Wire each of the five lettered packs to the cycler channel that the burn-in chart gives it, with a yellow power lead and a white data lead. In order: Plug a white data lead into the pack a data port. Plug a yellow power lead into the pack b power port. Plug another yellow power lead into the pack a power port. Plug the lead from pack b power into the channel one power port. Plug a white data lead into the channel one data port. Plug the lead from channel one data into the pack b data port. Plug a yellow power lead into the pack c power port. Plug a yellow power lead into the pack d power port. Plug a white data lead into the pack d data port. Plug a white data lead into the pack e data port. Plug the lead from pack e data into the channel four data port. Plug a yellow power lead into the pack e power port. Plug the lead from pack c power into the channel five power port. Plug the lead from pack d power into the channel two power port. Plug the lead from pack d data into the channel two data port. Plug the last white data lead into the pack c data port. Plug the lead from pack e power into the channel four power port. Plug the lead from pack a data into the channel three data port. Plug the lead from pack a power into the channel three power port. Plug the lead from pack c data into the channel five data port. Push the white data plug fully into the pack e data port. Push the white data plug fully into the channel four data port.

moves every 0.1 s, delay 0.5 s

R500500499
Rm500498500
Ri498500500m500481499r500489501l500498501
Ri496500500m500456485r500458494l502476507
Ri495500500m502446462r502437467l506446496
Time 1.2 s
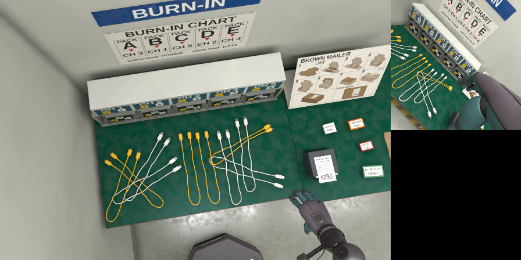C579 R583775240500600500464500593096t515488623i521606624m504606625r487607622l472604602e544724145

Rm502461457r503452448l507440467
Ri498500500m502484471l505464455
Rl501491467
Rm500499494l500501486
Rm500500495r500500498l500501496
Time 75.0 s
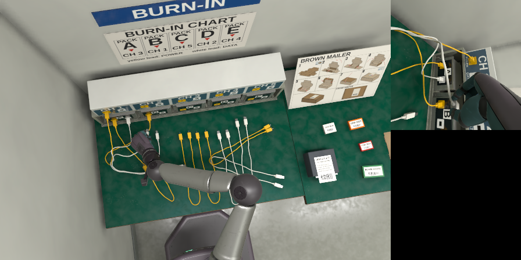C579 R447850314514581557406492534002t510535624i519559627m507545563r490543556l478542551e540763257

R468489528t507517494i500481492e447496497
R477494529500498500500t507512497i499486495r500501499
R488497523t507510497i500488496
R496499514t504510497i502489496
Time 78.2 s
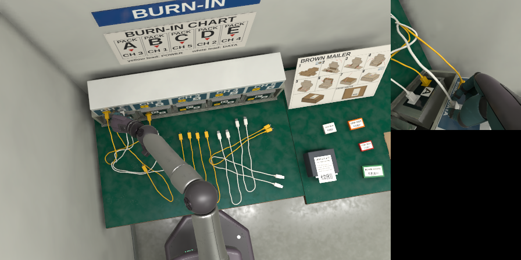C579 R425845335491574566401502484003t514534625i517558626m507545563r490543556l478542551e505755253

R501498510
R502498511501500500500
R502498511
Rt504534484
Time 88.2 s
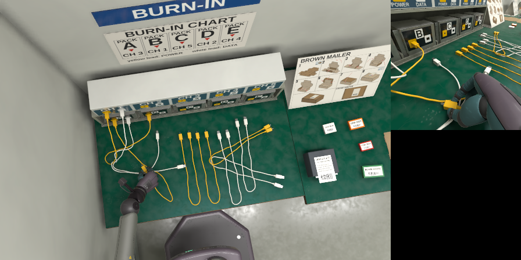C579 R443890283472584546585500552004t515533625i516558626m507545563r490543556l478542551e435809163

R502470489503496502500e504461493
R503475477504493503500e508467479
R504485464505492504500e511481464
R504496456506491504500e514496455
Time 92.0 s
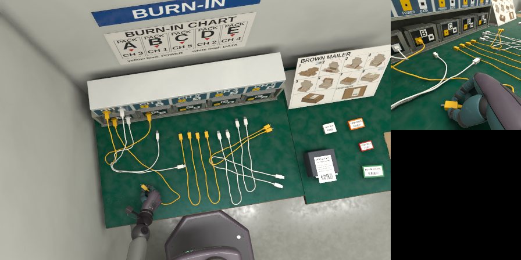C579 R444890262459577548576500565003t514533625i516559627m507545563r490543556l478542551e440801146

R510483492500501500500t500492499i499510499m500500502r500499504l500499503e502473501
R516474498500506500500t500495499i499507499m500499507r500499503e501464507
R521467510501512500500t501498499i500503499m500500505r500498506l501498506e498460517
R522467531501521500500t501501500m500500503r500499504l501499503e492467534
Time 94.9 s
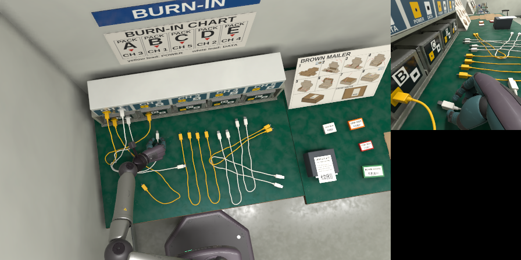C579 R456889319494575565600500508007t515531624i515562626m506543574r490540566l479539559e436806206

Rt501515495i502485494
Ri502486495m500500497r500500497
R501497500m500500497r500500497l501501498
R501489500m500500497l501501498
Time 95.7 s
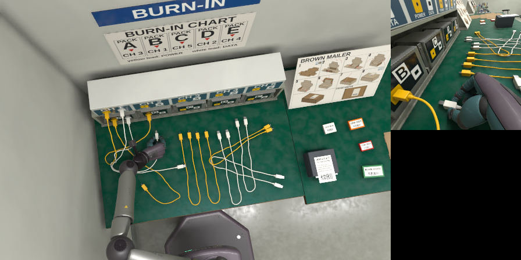C579 R456890320494575566600500508002t515534624i516557625m506544571r490540562l479540556e436807207

R506479501496499526500m500500497r500501498l500501498
R507481501496498528500
R508483502496498528500m500501498r500501499l500501498
R510485503496498528500
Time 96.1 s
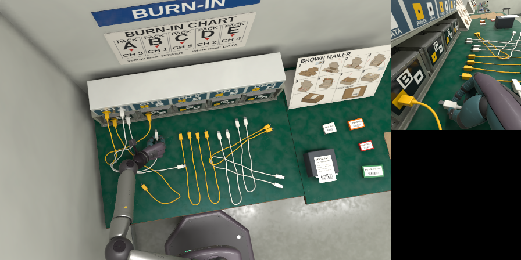C579 R456884320489575565599507509002t515534624i516557625m506544568r490540559l478541554e437797207

R511488505496499528500
R511490506496499527500m500500499r499501499
R511493507497498526500
R511496507497498524500
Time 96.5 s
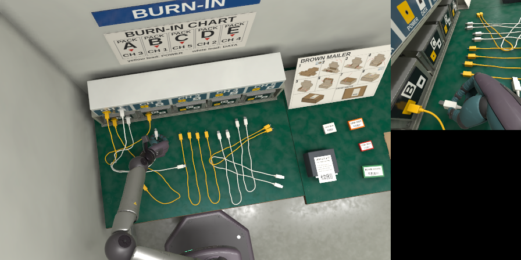C579 R457877321464571561592538509002t515534624i516557625m507544564r490541557l478542552e447772219

R512498508497498523500
R512500508497498523500
R512502509497498525500
R512504510497498526500
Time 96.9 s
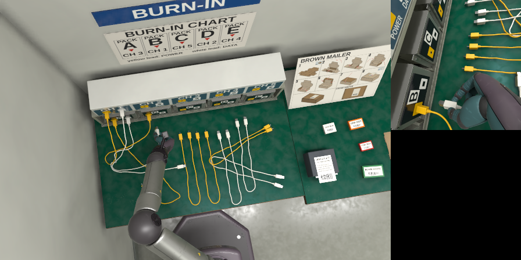C579 R460873322442558558574567508002t515534624i516557625m507545563r490542556l478542551e476754238

R512506512496498528500
R512508514496498529500
R510511515497498528500
R507514516497499526500
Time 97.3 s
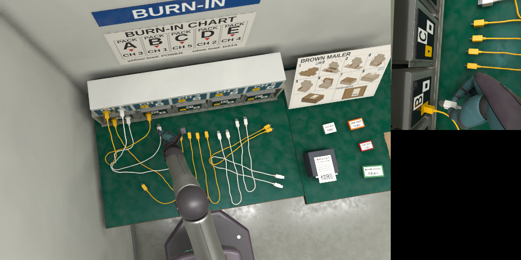C579 R463873325427541555552585506002t515534624i516557625m507545563r489543556l478542550e513755254

R503517515498499519500
R501518514498499512500
R500514509
hold
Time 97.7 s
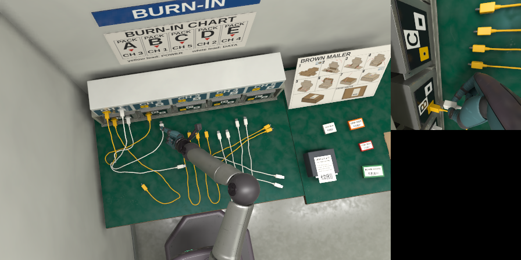C579 R466874330417518552522598502002t515534624i516557625m507545563r489543556l478542550e551778259

hold
hold
hold
hold
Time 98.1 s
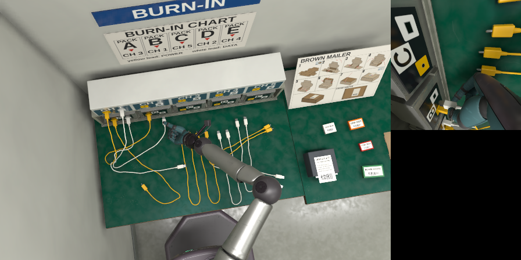C579 R467878335414501551501600500002t515534624i516557625m507545563r489543556l478542550e562799258

hold
R499500499
Rt503514496
R499499499
hold
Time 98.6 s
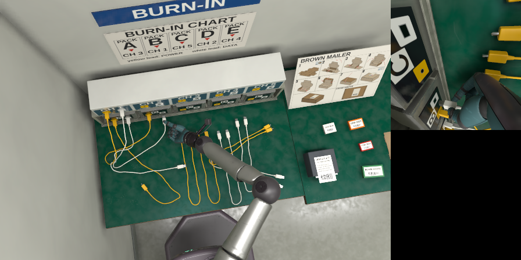C579 R467880336414500551500600500002t515534624i516557625m507545563r489543556l478542550e562800258

hold
hold
hold
hold
R499500503499498500500
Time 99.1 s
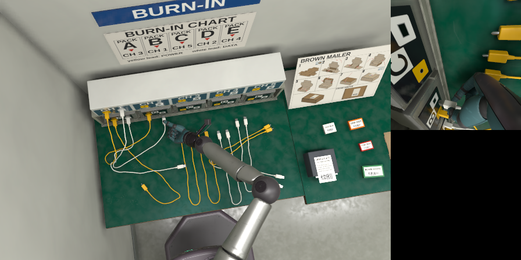C579 R467880336414500551500600500002t516534624i516557625m507545563r489543556l478542550e562800258

R498501506498496500500
R498501508
R498500507499498500500
R499499506499499501500
R499498506498500501500
R499497507497500502500
R499496507497500502500
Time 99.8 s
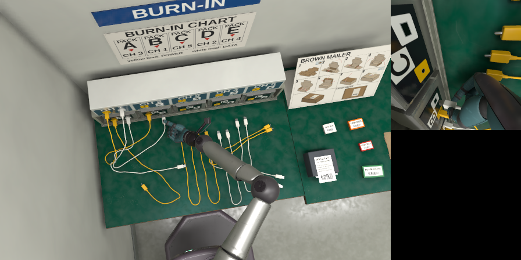C579 R466880337413501549500600498002t516534624i516557625m507545563r489543556l478542550e560800259

R500497505
hold
hold
R500499501500500500500
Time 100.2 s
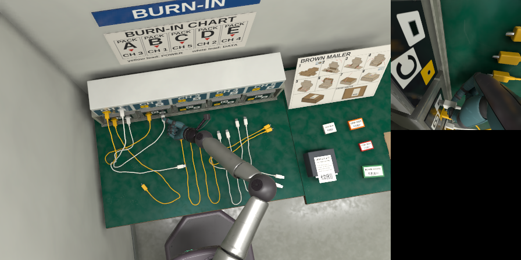C579 R466880340412501548499600496002t516534624i516557625m507545563r489543556l478542550e558801260

Rt502517494i503483493l500500501
R500499501499500500500t503527488i505473487m500500501r500500501
R500499501498501501500t504530486i506471485
R500499503497501502500i506469484m499500500r500501500
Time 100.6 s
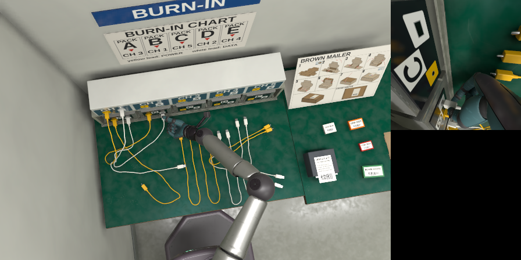C579 R466880341412501547498600494002t515534624i516558625m507545563r489543556l478542550e558801261

R500498505497500502500m500500499
R500497507497500502500
R499496508497500502500
R499496509
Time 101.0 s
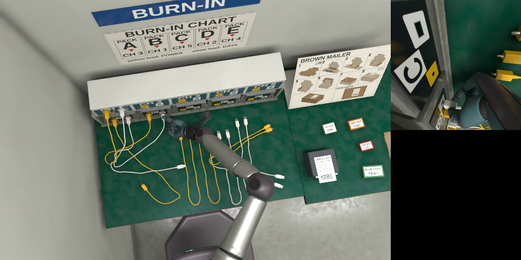C579 R466880341412501547497600492001t515535624i516558625m507545563r489543557l478542551e557801261

R499496510499501501500
R499497508499501501500
Rt507528488l501500499
hold
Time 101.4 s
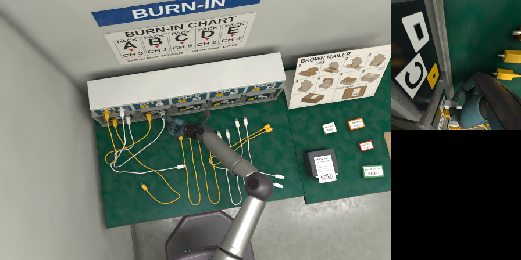C579 R466880342412501547495599488000t513536623i516558626m507545563r490543556l478542551e556801261

hold
R500498502t504515495i503483494
R500498499501500500500t500500499i500500501l500500501
Rt500498500i500502500
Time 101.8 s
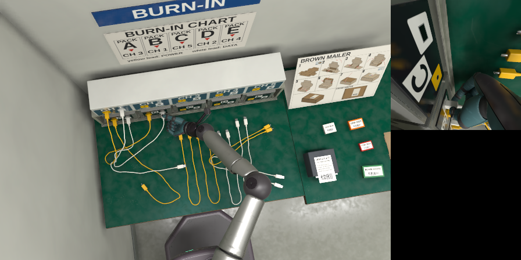C579 R465880343412502547494599485000t512536623i516558626m507545563r490543556l478542551e555801262

R501499498t500496500i499503499
R509499494t501492501i499507499m500500502r500499502l500499501
R521498489t502492501i499507499m500497504r501497504l501497503e519498491
R534494483501500496500t502496501i500504500m500499507r500499503l500499503e525485487
R540487476502499490500m500500504r500497504l501499505e525464483
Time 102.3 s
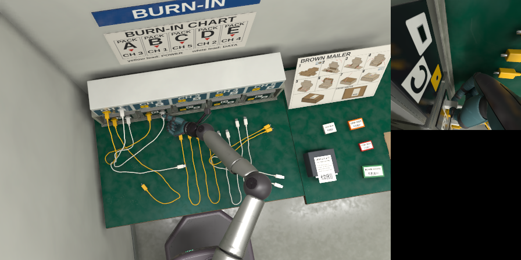C579 R466880343412501547494599485002t512535623i516560627m507545563r490543556l478542551e555801262

R539475470505499480500t501500500i500499500m500500503r500498504l501499504
R534464466507498472500m500500502l501499504
R526457465509498467500r500500502
R520456467509498464500m499500502r500500502
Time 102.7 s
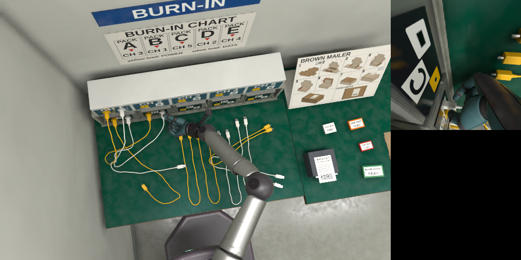C579 R470879341412502547494599486013t514527624i515567625m507543566r490541559l478540553e561799259

R516457469509499464500m499500502l500500501
R514457472509499464500m500500502r500501501
R512461476509499468500m500500502r500501501e403439456
R510465480508499472500e415459457
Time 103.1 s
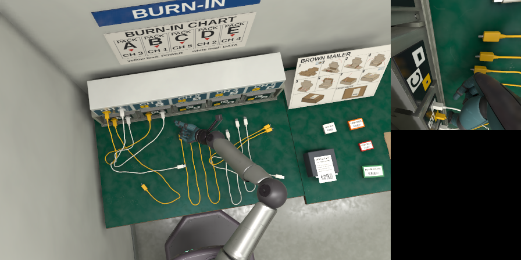C579 R483871331414521546519598492013t515527624i515567625m507543570r490539564l479539558e558769253

R509472482507499475500t500504500i500495500m500501502
R508482484507500476500
R508492485506500477500t500504500i500495500
R507501487506499477500t500504500i501494500
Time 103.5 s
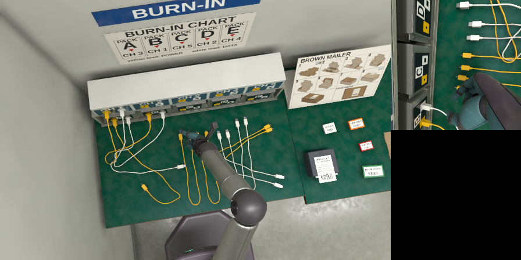C579 R490858320428550548559581503013t515527624i515567625m506543572r490540565l479539560e525738240

R505514493507499475500i501495500
R500528501508499473500t500504500i501494500
R495538507509499471500t500504500i500495500
R493544511509499471500t500504500i500494500
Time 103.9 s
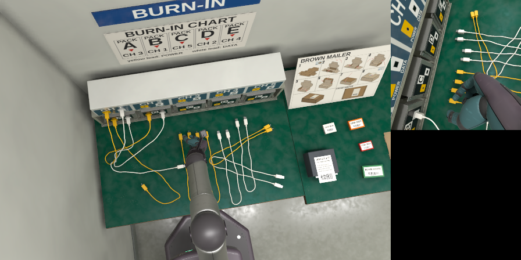C579 R494851313446566553580558510008t515530624i515563626m506544574r490540566l479539560e498732227

R493544511508498475500t500504500i501495499
R495540509506499482500t500504500
R498530506504499490500t500504500
R499517503t500505500i500499500
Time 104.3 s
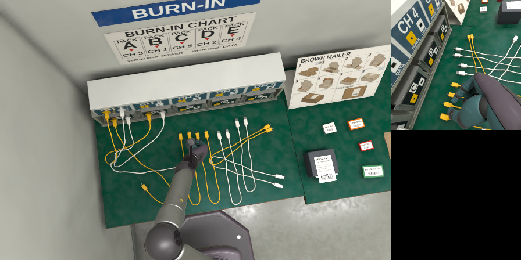C579 R497858312467575557594531514000t515535624i516557626m506544574r490540566l479539560e464749221

Rt501506498i501494498m500500499
R500501500500500499500i501494498m500500497r500500497l501500498
Rt500504498l501500497
Rm500500497r500500497
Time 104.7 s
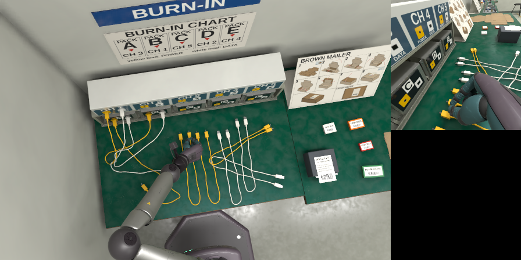C579 R495873316487577563598503517000t515539624i517552625m506544574r490540566l479539560e443780216

Rm500500497r500501498l500501498
Rm500500497r500501498
Rl500501499
R502499500l500500499
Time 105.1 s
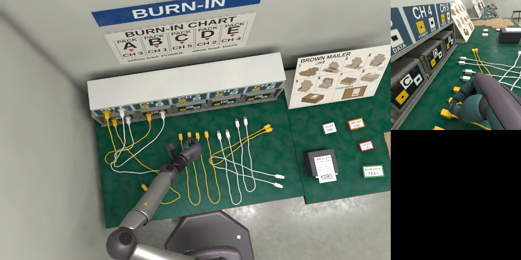C579 R495876316489576564598500518000t515540624i517551625m506544572r490540564l479539558e442784215

Rt500504499l500500499
hold
Ri500496499
R501499499
hold
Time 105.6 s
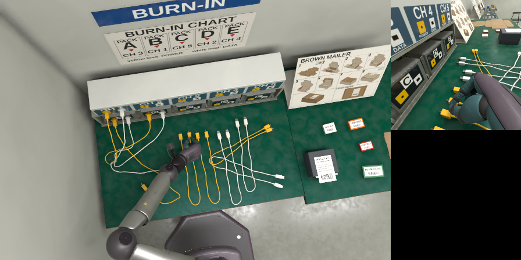C579 R495876316489576564598500518000t515540624i517551625m506544568r490541561l479540556e442784215

Rt501503499
R501504500t500500499i501500500m500500501r500500501l500500501
R500510501499501501500t500492500i499509501m500500504r500500502l500500502
R499515501t500487500i498515500m500500506r500501503l500500503e498514503
R499517502499502500500t500488500i498514499r500500502l500500502
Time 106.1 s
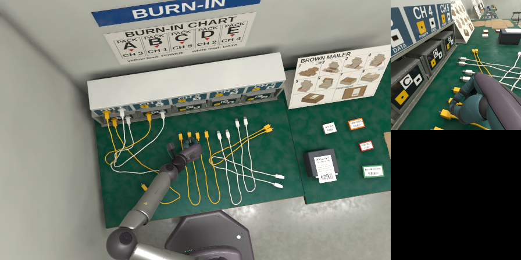C579 R495876317489576564598500518000t515540624i517551626m506544568r490541561l479540555e442783216

R499517502499501500500i499508499r500500502l500500502
R499517503499501500500
R500516504r500499502
R499515506l501499501
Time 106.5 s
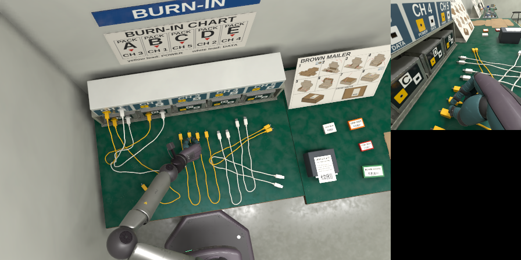C579 R495879317489577563599501517003t515533624i516559626m506544572r490541563l478540557e442785217

R499514507
R500513508t500501500
R500509505
hold
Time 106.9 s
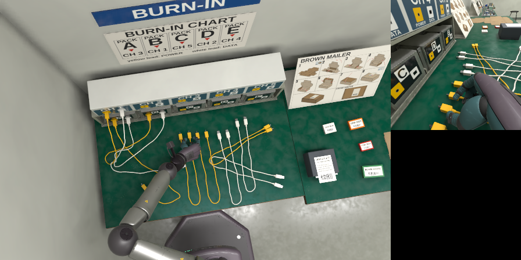C579 R494885318490577562599500516014t515526624i515567625m506544574r490541565l478540559e442791218

R500500500
Rt500503500i500497500
Rt500504500
Ri500497500
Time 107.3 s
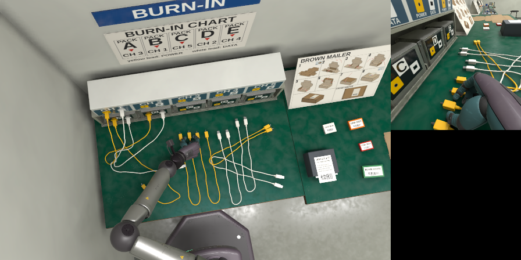C579 R494890321490578562599500515014t515527624i515567625m506544574r490540566l479539560e442796221

Rt500503500i500497500
Rt500503500i500497500
Rt500503500i500497500
Rt500503500i500496500
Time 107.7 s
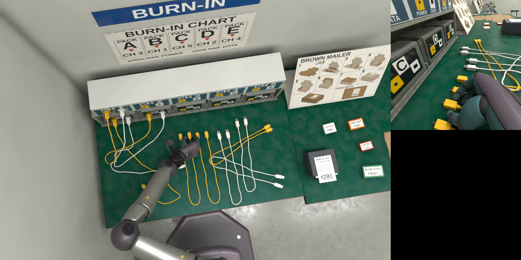C579 R494890321490578562599500515010t515529624i515565625m507544574r490540566l479539560e442796221

Rt500501500i500498500
Rt501506498i501493498m500500498r500500498l500500499
Rt501512496i502488495m500500497r500500497l500500497
Rt501514496i502486495m500500497l501500497
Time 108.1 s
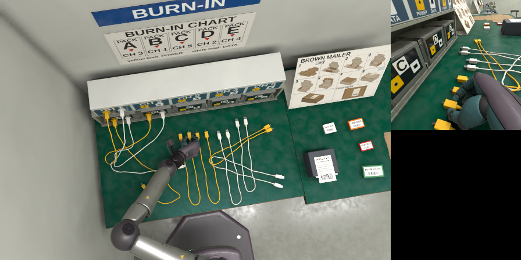C579 R494890321490578562599500515005t515532624i515562625m506544574r490540566l479539560e442796221

Rm500500497r500500497
Rt501514496m500500497r500500497l501501497
Rm500500497
Rm500500497r500500497l500500498
Rm500500497l500500498
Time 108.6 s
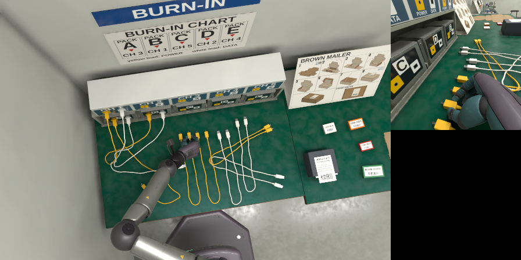C579 R494890321490578562599500516003t515534624i516560625m507544572r491540564l479539558e442796221

Rm500500497r499500497l500500498
hold
R501498499m500500497r500501498l500501499
R501492500
